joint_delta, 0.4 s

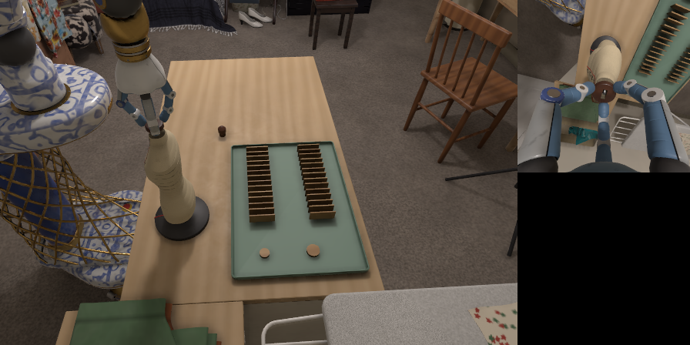R joints 35 26 -4 81 0 73 -24, 456 -306 346, -2 -2 -100, 97 -24 -1, 32, tips 0 -24 146, 21 12 146, -21 12 146. Torso joints 590. Base. Camera 638 -859 803, 4 66 -75, 100 -7 0

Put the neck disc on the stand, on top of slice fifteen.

R500502500503500495500485t500513494i483490491m518490491 B500500500
